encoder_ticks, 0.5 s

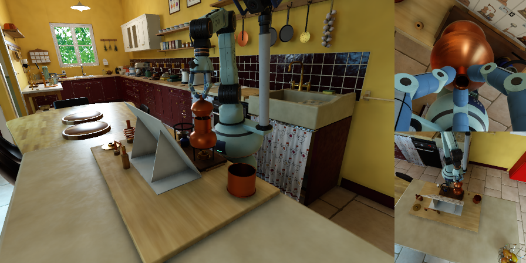R joints -34 -5 106 -2 67 122, 331 219 323, 8 9 -99, 4 -100 -8, 15, tips 0 -14 146, 15 9 146, -13 8 146. Torso joints 308. Base. Camera 815 935 477, -50 -79 -34, -84 55 -4
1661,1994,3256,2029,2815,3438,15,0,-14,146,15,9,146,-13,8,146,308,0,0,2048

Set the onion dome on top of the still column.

1661,2003,3281,2025,2786,3441,0,0,-1,140,-1,-1,137,2,-1,137,308,0,0,2048
